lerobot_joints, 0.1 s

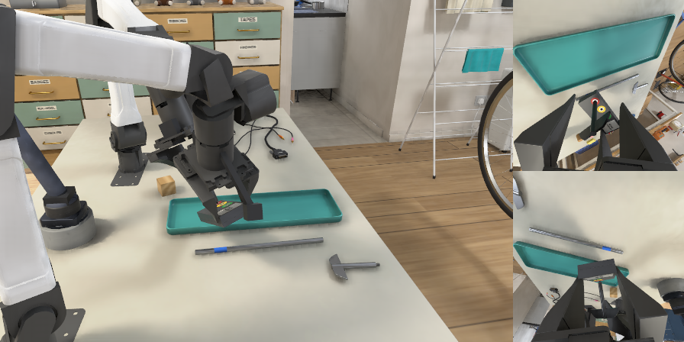R joints 32 2 103 64 70 -87, 328 -112 120, -2 39 -92, -86 -48 -18, 54. L joints 59 -2 110 44 99 -51, 290 33 128, 36 -32 -88, 87 -23 44, 75. Camera 334 -670 477, 6 89 -46, 100 -7 0
{"right_j1.pos": 32.1, "right_j2.pos": 1.5, "right_j3.pos": 103.3, "right_j4.pos": 63.6, "right_j5.pos": 69.8, "right_j6.pos": -86.9, "right_grip.pos": 72, "left_j1.pos": 59.0, "left_j2.pos": -2.1, "left_j3.pos": 109.9, "left_j4.pos": 44.5, "left_j5.pos": 98.5, "left_j6.pos": -50.9, "left_grip.pos": 100}

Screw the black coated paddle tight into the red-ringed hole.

{"right_j1.pos": 32.1, "right_j2.pos": 1.5, "right_j3.pos": 103.3, "right_j4.pos": 63.6, "right_j5.pos": 69.8, "right_j6.pos": -86.9, "right_grip.pos": 58, "left_j1.pos": 59.0, "left_j2.pos": -2.1, "left_j3.pos": 109.9, "left_j4.pos": 44.5, "left_j5.pos": 98.5, "left_j6.pos": -26.6, "left_grip.pos": 100}
